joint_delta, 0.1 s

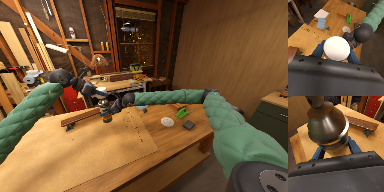R joints 81 53 -86 123 61 -31 -155, 737 -41 1126, 47 74 -49, 84 -54 0, 65. L joints 63 28 -44 113 -97 74 -7, 736 -58 1265, 17 -79 -59, -98 -21 0, 63. Torso joints 745. Camera 147 -43 1532, 78 -39 -48, -45 -89 0

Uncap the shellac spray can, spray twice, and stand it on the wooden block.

R500500500500500500500490 L508498503498505504503490
